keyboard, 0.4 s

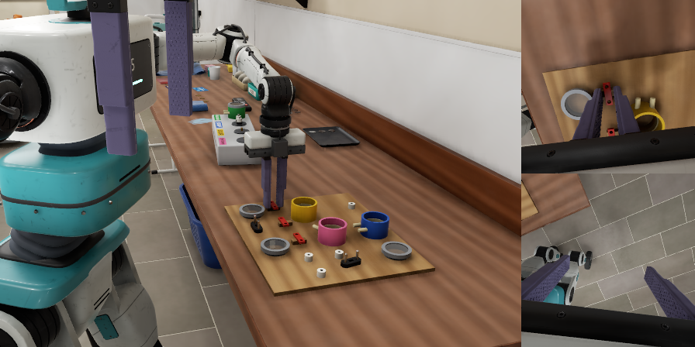R -101 139 515, 0 100 0, -23 0 -97, 128. L 36 501 1151, 0 100 0, 96 0 29, 19. Base. Camera 531, 0 35 94, 100 -1 0

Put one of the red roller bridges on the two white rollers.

L> r3 x13
